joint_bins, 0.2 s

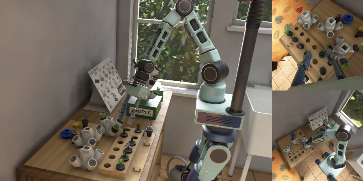R joints 28 33 48 132 -32 7 -17, 440 192 157, 24 39 -89, 86 -52 0, 54. Torso joints 438. Base. Camera 131 1395 790, 20 -91 -36, -97 -23 5

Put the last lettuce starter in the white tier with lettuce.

103 131 121 124 128 120 132 99 128 128 128 128
